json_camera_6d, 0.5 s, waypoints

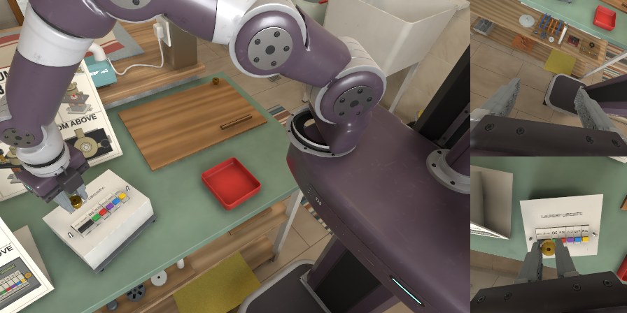R -327 86 602, -10 62 78, 50 -65 58, 24. L 172 369 300, -47 14 87, 69 -56 47, 94. Base. Camera 1489, 5 -66 -75
{"right": {"position": [-0.327, 0.086, 0.602], "rotation": [-0.863, -0.445, 0.241, 0.496, -0.647, 0.580], "gripper": 0.024}, "left": {"position": [0.172, 0.369, 0.300], "rotation": [-0.552, -0.817, -0.167, 0.686, -0.559, 0.466], "gripper": 0.094}, "base": [0.000, 0.000, 0.000]}

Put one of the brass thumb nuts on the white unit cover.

{"right": {"position": [-0.349, 0.135, 0.596], "rotation": [-0.933, -0.295, 0.208, 0.358, -0.691, 0.628], "gripper": 0.000}, "left": {"position": [0.172, 0.369, 0.300], "rotation": [-0.551, -0.817, -0.167, 0.687, -0.558, 0.465], "gripper": 0.094}, "base": [0.000, 0.000, 0.001]}
